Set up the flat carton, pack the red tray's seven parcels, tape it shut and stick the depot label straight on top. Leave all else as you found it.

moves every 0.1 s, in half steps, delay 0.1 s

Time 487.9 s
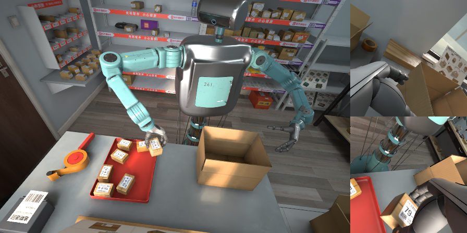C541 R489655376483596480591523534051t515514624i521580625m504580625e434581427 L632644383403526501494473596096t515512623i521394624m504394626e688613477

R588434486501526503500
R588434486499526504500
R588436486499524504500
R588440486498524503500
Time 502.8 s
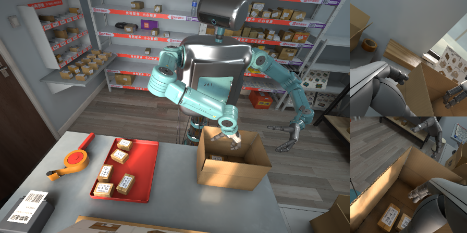C541 R566643376472593523595531489094t515492624i521602626m504601626e489570387 L632643383403526501494473596096t515512623i521394624m504394626e688613477

R438442502496502499500t500507500i500494500m500492500
R423462504493502500500t500511500i500491500m500489500
R406482508490504501500i500490500m500495500
R396496513488504499500t500503500i500498500m500495500e403488546
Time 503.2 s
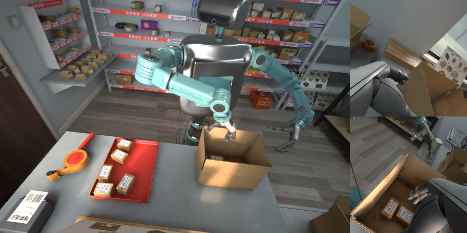C541 R554633376473594520595530487081t515499625i521595626m504594626e478566391 L632644383403526501494473596096t515512623i521394624m504394626e688613477

R393504513488502499500t500502500i500497500e399496555
R395508507488502499500i500501500m500499500e405506560
R397516497488504499500t500507500i500497500m500499500
R401524487490504501500t500501500i500499500
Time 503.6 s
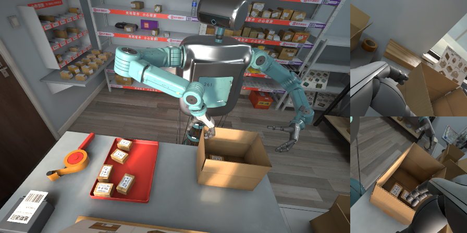C541 R532633378475596512594527482072t516504625i521591626m504590626e456565402 L632643383403526501494473596096t515512623i521394624m504394626e688613477

R406534476490502501500t500502500i500499500m500498500
R409542467491502499500t500497500i500499500m500499500
R413546462491502499500
R412548459490502501500e472522534
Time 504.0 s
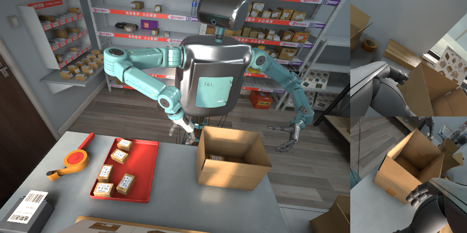C541 R509641372476597504594524477069t516506625i521590626m504589626e441574416 L632644383403526501494473596096t515512623i521394624m504394626e688613477

R413548457490502501500e478518526
R413548457490502501500e485522523
R412550459493502500500e486522522
R411548458491504499500e490520515
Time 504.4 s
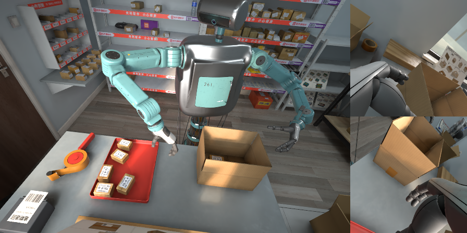C541 R493650364476597499594523475070t515504625i521589626m504589626e437577420 L632643383403526501494473596096t515512623i521394624m504394626e688613477

R412548456490504501500e494518508
R413548457490502501500e500518500
R413548457490502501500
R413548457490502501500
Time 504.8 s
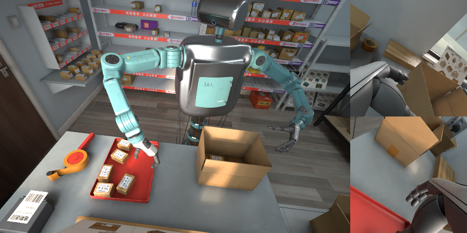C541 R471662353477597492594520471070t515504625i521589626m504589626e437583422 L632643383403526501494473596096t515512623i521394624m504394626e688613477

R412550459490502501500
R418546460490502501500
R449528476493502500500
hold
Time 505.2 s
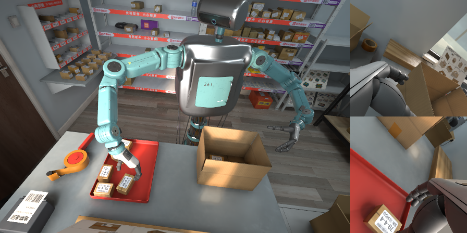C541 R455671345477597487593518468070t515504625i521589626m504589626e439588419 L632644383403526501494473596096t515512623i521394624m504394626e688613477

R498500499
hold
hold
R500534500
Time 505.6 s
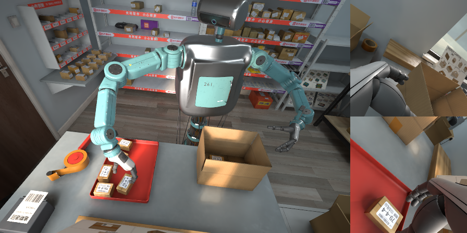C541 R453672344477596486593517468070t515504625i521589626m504589626e439589418 L632644383403526501494473596096t515512623i521394624m504394626e688613477

R500568500
R500578500e525540476
R500568500e524536478
R500554500
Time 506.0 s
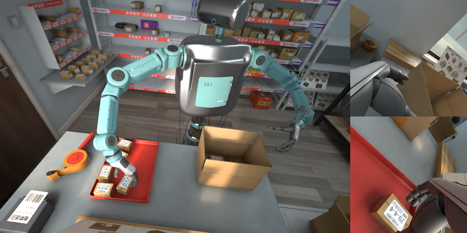C541 R453683344477596486593517468070t515504625i521589626m504589626e443595415 L632644383403526501494473596096t515512623i521394624m504394626e688613477

R499540502
R499522502
hold
hold
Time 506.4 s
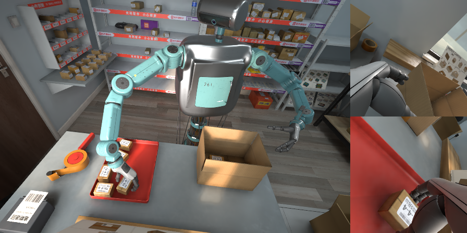C541 R453692344477596486593517468070t515504625i521589626m504589626e446601413 L632643383403526501494473596096t515512623i521394624m504394626e688613477

Rt500501500m500497500
Rt500507500i500495500m500492500
Rt500510500i500491500m500488500
Rt500510500i500491500m500488500
